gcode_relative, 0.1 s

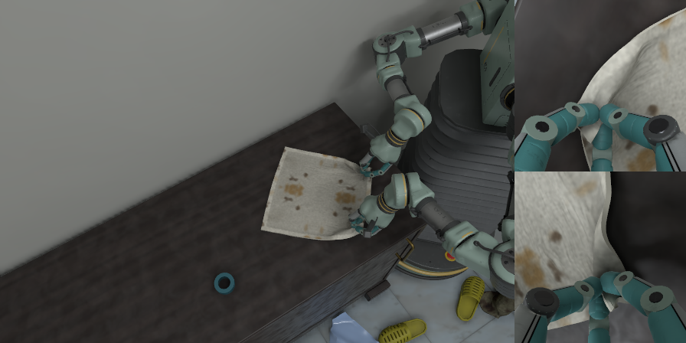R 373 223 854, 37 22 -90, -77 -48 -43, 1, tips 0 -6 147, 10 3 149, -9 4 149. L 374 418 855, 35 8 -93, 91 19 36, 3, tips 0 8 147, 8 -5 148, -11 -4 148. Camera 462 896 1908, 20 -48 -85, -96 -26 -9

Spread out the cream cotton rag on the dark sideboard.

T1 G91 G1 X0.1 Y-0.5 Z-0.9 A0.0 B0.0 C0.0 S0.0
T1 M100 (thumb) 0.0 -9.8 3.8
T1 M100 (index) 9.0 6.0 5.0
T1 M100 (middle) -10.2 5.8 5.8
T2 G91 G1 X0.5 Y1.9 Z-0.9 A0.0 B0.0 C0.0 S0.0
T2 M100 (thumb) 0.0 9.1 3.4
T2 M100 (index) 9.8 -5.6 4.8
T2 M100 (middle) -8.0 -5.0 4.0
